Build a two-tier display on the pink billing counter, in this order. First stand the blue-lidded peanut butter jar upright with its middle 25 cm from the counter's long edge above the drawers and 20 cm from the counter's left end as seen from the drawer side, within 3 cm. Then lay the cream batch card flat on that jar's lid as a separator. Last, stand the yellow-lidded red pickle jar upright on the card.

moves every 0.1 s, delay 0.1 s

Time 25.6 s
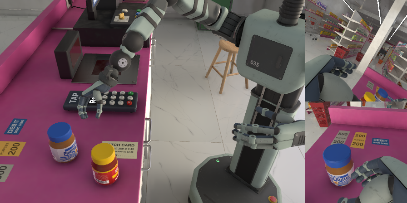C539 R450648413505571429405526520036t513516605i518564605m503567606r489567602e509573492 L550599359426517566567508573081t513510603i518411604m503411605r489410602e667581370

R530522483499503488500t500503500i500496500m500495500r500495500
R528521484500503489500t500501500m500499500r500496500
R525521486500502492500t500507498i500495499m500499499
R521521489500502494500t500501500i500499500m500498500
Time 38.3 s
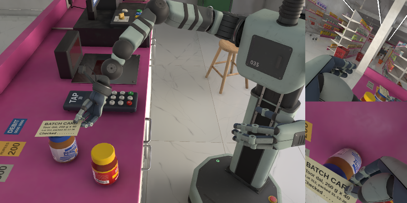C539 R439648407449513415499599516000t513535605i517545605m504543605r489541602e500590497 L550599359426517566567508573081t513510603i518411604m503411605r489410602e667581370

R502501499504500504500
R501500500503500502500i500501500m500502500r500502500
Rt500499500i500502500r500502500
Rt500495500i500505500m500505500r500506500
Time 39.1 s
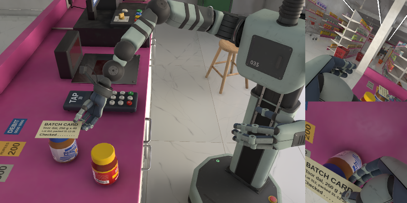C539 R439649407448515416495598521018t512525605i517557605m504555605r489553602e501589494 L550599359426517566567508573081t513510603i518411604m503411605r489410602e667581370

R504500505t500488500i500511500m500511500r500512501
R507499510t500488500i500511500m500512500r500513500
R509499515t500491500i500508500m500509500r500511500
R511497519499500499500i500504500
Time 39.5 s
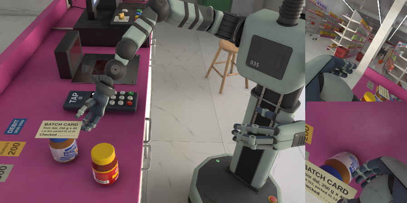C539 R441649410448515416495598521046t512511605i517570606m504569605r489568602e500589497 L550599358426517566567508573081t513510603i518411604m503411605r489410602e667581370

R513495520498501498500i500501500
R513491518496501495500
R510487516494501493500
R507487512494501493500
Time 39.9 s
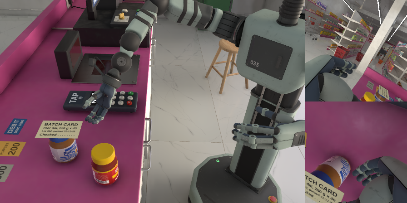C539 R446646417448515416501599517052t512507605i517572606m504572605r489572602e500586508 L550599359426517566567508573081t513510603i518411604m503411605r489410602e667581370

R505490507496501495500
R503494503498500497500
hold
hold
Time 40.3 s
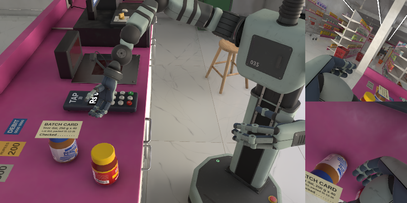C539 R447643420448514416508599512052t512507605i517572606m504572605r489572602e500586514 L550599359426517566567508573081t513510603i518411604m503411605r489410602e667581370

hold
R502499501501499502500t500497500i500502500m500503500r500503500
R503499499503498504500t500494500i500505500m500506500r500506500
R505499497505495506500t500491500i500509500m500509500r500509500
R506499495507492508500t500489500i500510500m500511500r500510500
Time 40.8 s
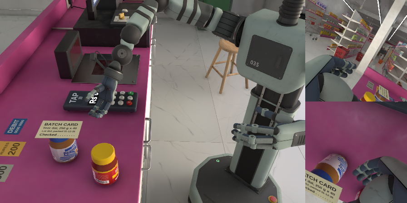C539 R448643420449514415505599514057t512504605i517575606m504574605r489575602e500585513 L550599359426517566567508573081t513510603i518411604m503411605r489410602e667581370

R507498493508491511500t500489499i500508500m500511500r500511500
R508497492509490512500t500492499i500508499m500509500r500509500
R509498493509490512500t500495499
R509497493509490513500
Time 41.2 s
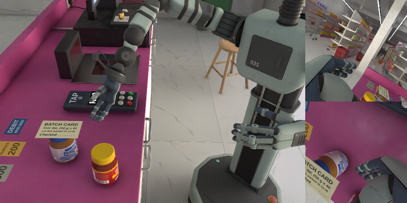C539 R451643416458517411487596525080t512492604i518587605m503588606r489588603e501582510 L550599359426517566567508573081t513510603i518411604m503411605r489410602e667581370

R509498492510489513500
R508498492510489512500
R508498492509490512500
R509497492509490513500
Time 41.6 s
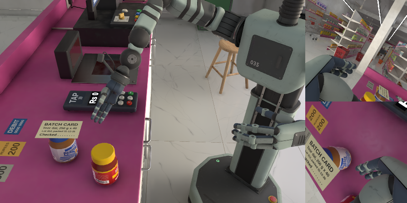C539 R455642413470523408464587534080t512489603i518587605m503590606r489590603e503579505 L550599359426517566567508573081t513510603i518411604m503411605r489410602e667581370

R509497493510490513500
R508497492510490512500
R507497491509489512500
R505498491509489512500
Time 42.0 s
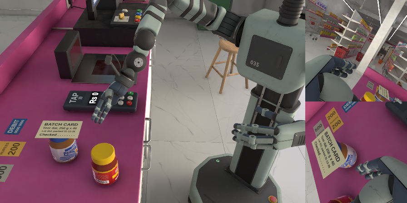C539 R459642409479531407442573537080t512489603i518587605m503590606r489590603e505575500 L550599359426517566567508573081t513510603i518411604m503411605r489410602e667581370

R504498490510490512500
R503497489510490513500
R503497489509490513500
R503497489509490512500
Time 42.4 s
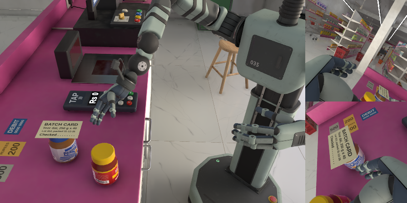C539 R461641404487541410424554535080t512489603i518587605m503590606r489590603e508573494 L550599358426517566567508573081t513510603i518411604m503411605r489410602e667581370

R503497489510489512500
R503497489509489512500
R502498489509490512500
R503498489509490513500
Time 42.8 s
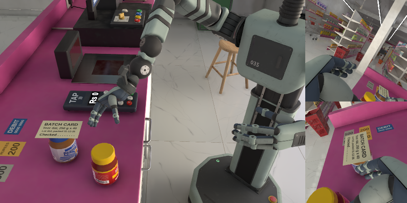C539 R462641399493551414410534528080t512489603i518587605m503590606r489590603e511571488 L550599358426517566567508573081t513510603i518411604m503411605r489410602e667581370

R503498489510490513500
R503497489510490512500
R503497490508491511500
R503498492507492510500
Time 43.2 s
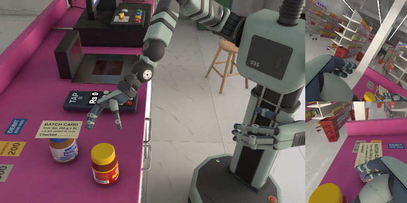C539 R463640394495562422402512516080t512489603i518587605m503590606r489590603e515570481 L550599358426517566567508573081t513510603i518411604m503411605r489410602e667581370

R501498495505494507500
R501498497503496504500
hold
hold
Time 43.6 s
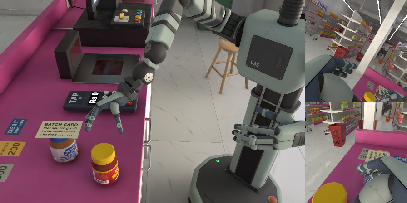C539 R464640390495567426400500507080t512489603i518587605m503590606r489590603e517570478 L550599358426517566567508573081t513510603i518411604m503411605r489410602e667581370

hold
R500503499
R500507495
R499512489
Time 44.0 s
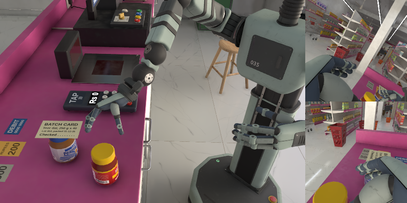C539 R464641390495567426400500507080t512489603i518587605m503590606r489590603e517570477 L550599358426517566567508573081t513510603i518411604m503411605r489410602e667581370

R499516485
R499518483
R499518484
R499514489
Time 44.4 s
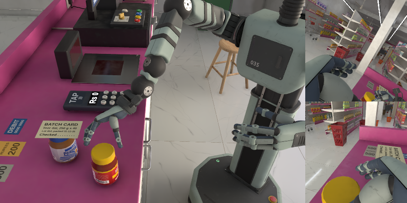C539 R464648382495567426400500507080t512489603i518587605m503590606r489590603e517577471 L550599358426517566567508573081t513510603i518411604m503411605r489410602e667581370

R500508494
R500503498
hold
hold
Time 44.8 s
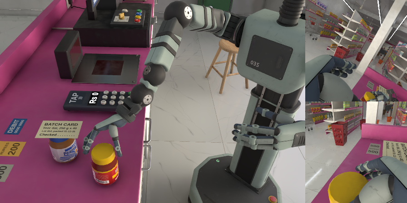C539 R463652379495567426400500507080t512489603i518587605m503590606r489590603e517582467 L550599358426517566567508573081t513510603i518411604m503411605r489410602e668581370

Rt500504501i500498500m500498499r501498500
Rt500507502i500495501m500495500r501495500
Rt500506501i500496500
Rt501500500i500500499m500494500r500496499
Rt500499500i500506498m500495500r500497499
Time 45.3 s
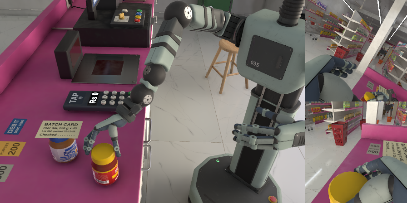C539 R464652379495567426400500507078t512493604i517581607m504586605r490586603e517582467 L550599358426517566567508573081t513510603i518411604m503411605r489410602e668581370

Rm500495500r500496500
Rm500495500r500495500
Rm500495500r500494500
Rm500495500r500495500
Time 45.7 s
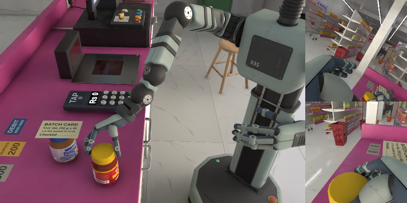C539 R463652379495567426400500507077t512492604i517583606m504580605r490581602e517582467 L550599358426517566567508573081t513510603i518411604m503411605r489410602e667581370

Rm500495500r500495500
Rm500495500r500495500
Rt500502501m499500500r500499500
Rt500513503i500498501m500497500
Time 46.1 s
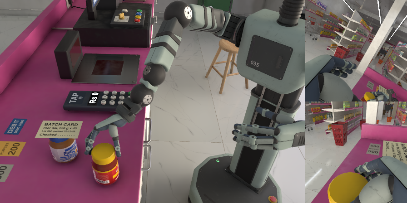C539 R463652379495567426400500507074t512492604i517583606m504575605r490575602e517582467 L550599358426517566567508573081t513510603i518411604m503411605r489410602e667581370

Rt501525503i500492502m500494499
Rt501532502i500487502m500491499r500501500
Ri500488501m500487498
R499498502t498522500i500488501m501484498
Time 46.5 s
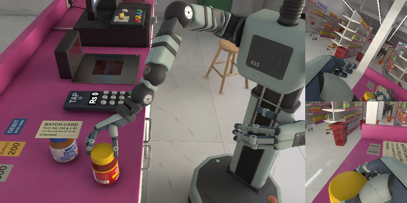C539 R464652379495567426400500507063t514502606i517579607m503577605r490576602e517582467 L550599358426517566567508573081t513510603i518411604m503411605r489410602e668581370

R499492502i500490501r500499500
R499484502
R499470503r500495500
R498460505
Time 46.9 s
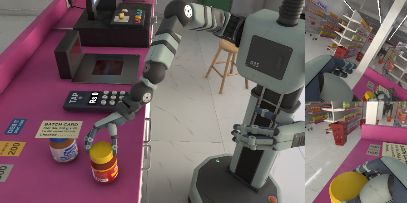C539 R463649379495568426400500507062t512502606i517577607m503577605r490576602e518580467 L550599358426517566567508573081t513510603i518411604m503411605r489410602e667581370

R496452505
R495450506r500499500
R492450507
R488454509
